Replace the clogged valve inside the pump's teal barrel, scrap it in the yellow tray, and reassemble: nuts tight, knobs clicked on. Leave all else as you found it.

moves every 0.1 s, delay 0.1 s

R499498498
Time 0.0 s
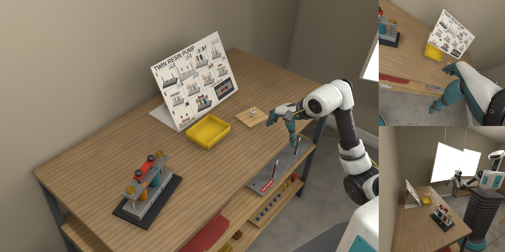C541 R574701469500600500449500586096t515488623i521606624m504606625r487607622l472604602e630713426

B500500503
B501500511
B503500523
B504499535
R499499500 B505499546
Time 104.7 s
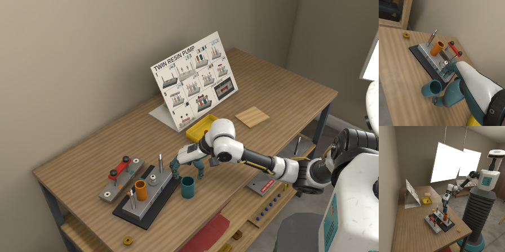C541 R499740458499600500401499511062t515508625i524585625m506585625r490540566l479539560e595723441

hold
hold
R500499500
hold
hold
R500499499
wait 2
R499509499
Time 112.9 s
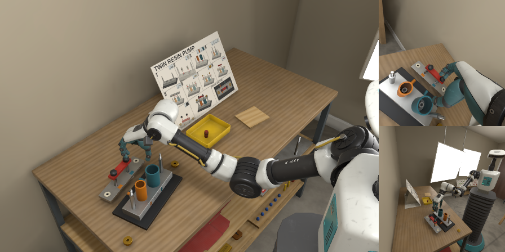C541 R450725468500600499406501534061t515509624i524585625m506585626r490541566l478539559e539704426

R464518511501515501500
R475524508501511501500
R487522503501506501500
R496515500
R500507499
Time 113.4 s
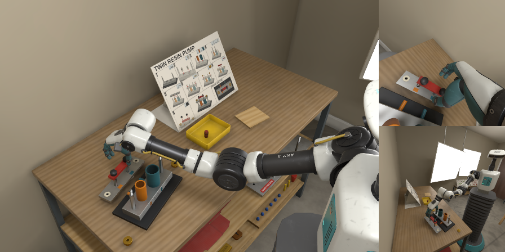C541 R439735471500600500412500548061t515509624i524585625m506585626r490541566l478539559e531694424

R501501499
hold
hold
R501504498t500506500i500494500m500494500
R501509498t500502500i500499500m500499500
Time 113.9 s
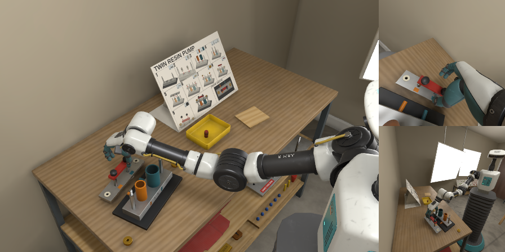C541 R438736471500600500412500548059t515510624i524584626m506584626r490541566l478539559e531694424

R501513498t501506500i499497500m500497500r500500499l501500499
R501512499500499500500t500504500i500495500m500495500r500500501l501500500
R501512498t500504500i500495500
R501510499t500504500i500495500m500495500r500500501l500500501
R501506498t500504500i500495500m500495500
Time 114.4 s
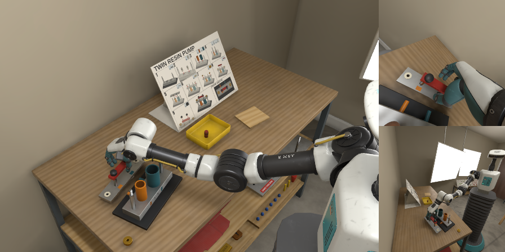C541 R438744471500600500412500547046t515516625i524577626m506577626r490541566l479539559e531695423

Rt500504500
Rm500498499r500500499l500500499
Rt500499500m500499500l500499500
Rt500501500
hold
Rt500501500r500500501
R501497499l500501500
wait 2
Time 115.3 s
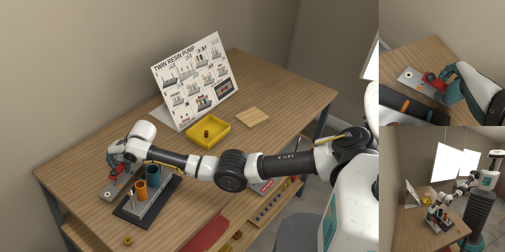C541 R438744471500600500412500547038t515520625i524573626m506573626r490540566l479539560e531695423

hold
Rt500505500i500495500m500495500
hold
Rt500505500i500494500m500494500
Rt500505500i500494500m500494500
Rt500505500i500494500m500494500
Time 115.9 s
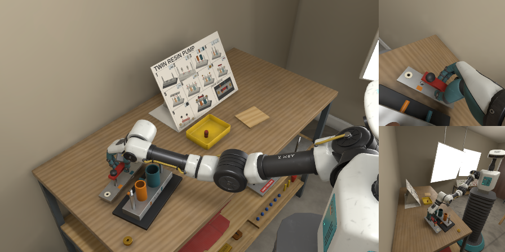C541 R438744471500600500412500547027t515525625i524567626m506567626r490540566l478539560e531695423

Rt500505500i500494500m500494500
Rt500502499i500499499m500499499
Rt500507498i499497499m500497498r500500499l500500499
Rt501513496i499495498m500495497r500500497l501500497
Rt501515496i499493498m500493497
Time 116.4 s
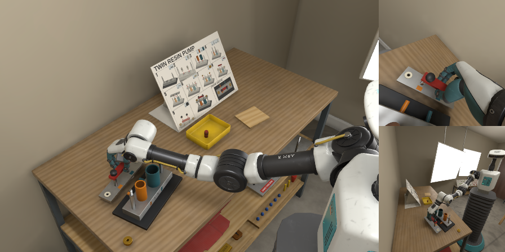C541 R438744471500600500412500547020t515528624i524563625m506564625r490540565l479539559e531695423

R502496498r500500497l501501497
R502489498i499493498m500493497r500500497l501500498
R503479498r500500497l500500498
R506464495r500500497l500500498
R512453491
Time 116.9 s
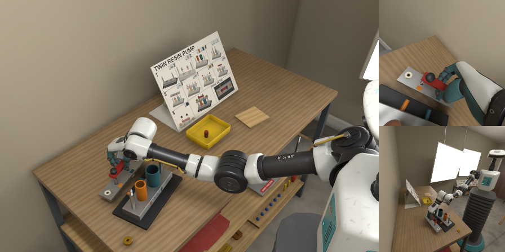C541 R439738471500600500412500547020t515529624i524563625m506563625r490540561l479540555e532697423

R518448487r500500497l500501498
R522448485
R526452482
R529457480500501499500t502514496r499501498l500501498
R533467477
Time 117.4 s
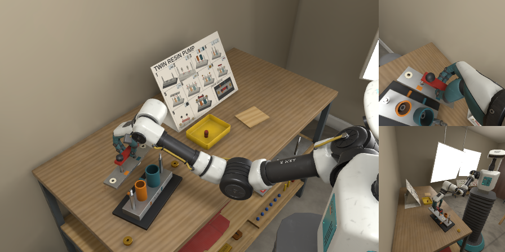C541 R451715463499600500412499548019t515529624i524563625m506563625r490541557l479541552e536703421

R535477476
R530490479r500502499
R522497485
R511500492
R504499497
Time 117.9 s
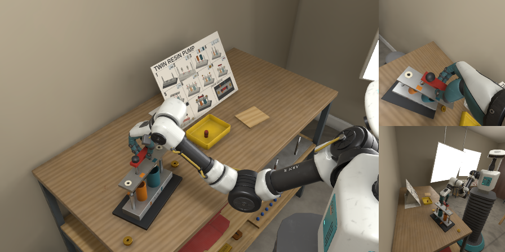C541 R464711455500600500412500548019t516529624i524563625m506563625r490543556l478542551e542710417

hold
hold
R501496498
hold
hold
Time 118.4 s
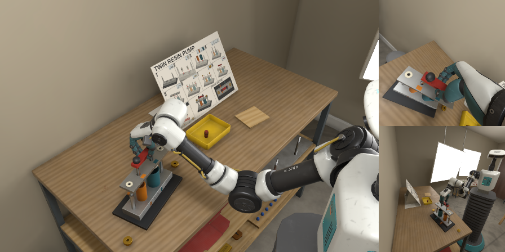C541 R464711455500600500412500548019t516529624i524563625m506563625r490543556l478542551e542710417

hold
R501497498
hold
hold
hold
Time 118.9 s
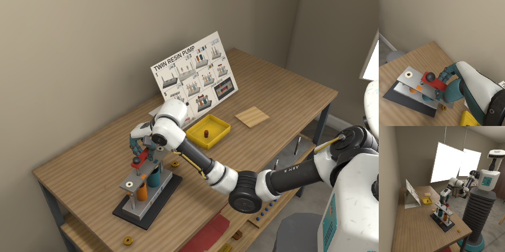C541 R464711455500600500412500548019t516529624i524563625m506563625r490543556l478542551e542710417

hold
R501500499500499500500
R501504500500498500500
R501507500
R501507499
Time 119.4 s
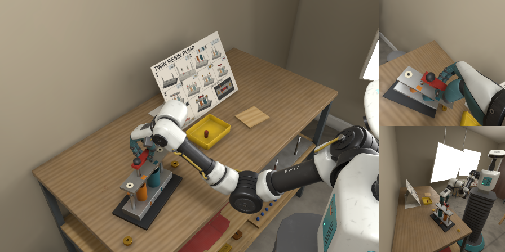C541 R464713455500600500412500547019t516529624i524563625m506563625r490543556l478542551e543711417

R501507498
R501506498
R501503498
hold
hold
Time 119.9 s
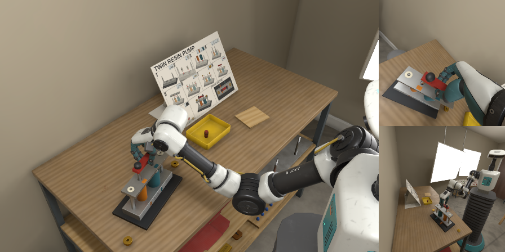C541 R464717455500600500412500547019t516529624i524563625m506563625r490543556l478542551e545713417

hold
R501503499
R500509499
R500513499
R500512499
R501511499
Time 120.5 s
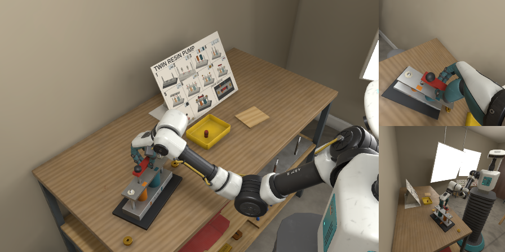C541 R464722456500600500412500547019t516529624i524563625m506563625r490543556l478542551e547715416

R502510498
R501505499
hold
hold
R501498498
hold
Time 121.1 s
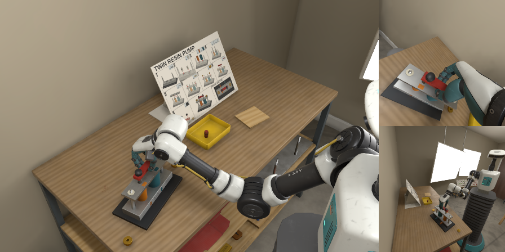C541 R464726455500600500412500547019t516529624i524563625m506563625r490543556l478542551e548716416

Rt500507498i499496499m500497499
R501498499t501500500i500499500m500499500
Rt500498500i500502500m500502500
Rt500496500i500504500m500504500
Rt500492500i500510500m500510500r500499502l500499501
Rt500494500m500508500r500497503l501497503
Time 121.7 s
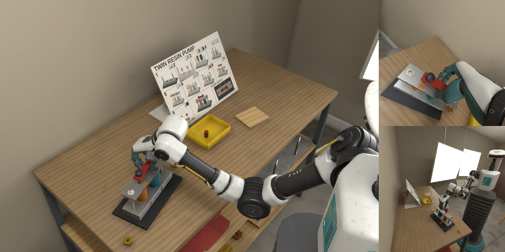C541 R464726455500600500412500547026t516525624i524566625m507566625r490543556l478542551e548716416

Ri500505500r500498506l500498505
Rr500499504l500499503
Rt499500500r500500503l500500502
Rr500500502l500501503
R501494499r500500502
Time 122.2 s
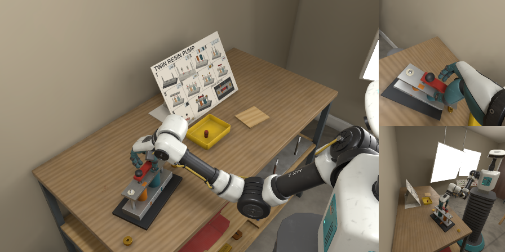C541 R464726455500600500412500547038t515520624i524573626m507573625r490540562l478539556e548716416

R501485498r500500502
R504479504501496501500r500500502l501500501
R509479513501491501500r500500502
R518486528500485500500r500500502
R526491541500479500500l500499501
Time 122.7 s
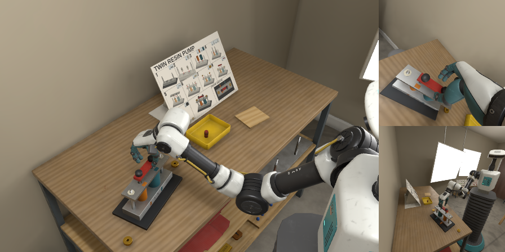C541 R466719459500600501408499539038t515520624i524573626m507573625r490540565l479540559e550714425

R532496549500474500500
R534499551500472500500
R532507548499473500500
R528520542499476500500
R521536532500482500500
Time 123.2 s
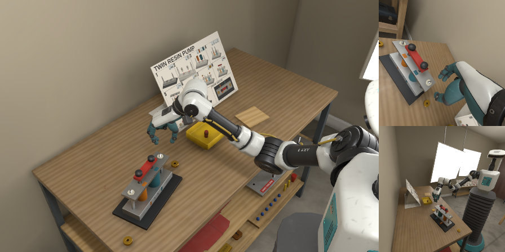C541 R479719482500600501400500500038t515520624i524573626m507573625r490540566l478539559e567707453

R513549519500490501500
R506555508500495501500
R503555502
R501546499
R501535499
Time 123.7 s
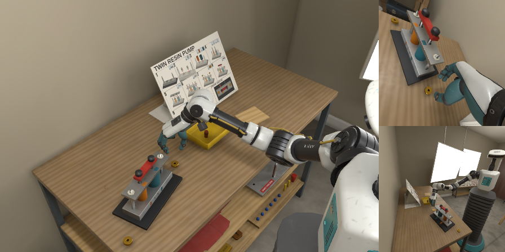C541 R485746492500600500402500481038t515520624i524573626m507573625r490540566l478539559e575708455

R501518499
R501507499
hold
hold
hold
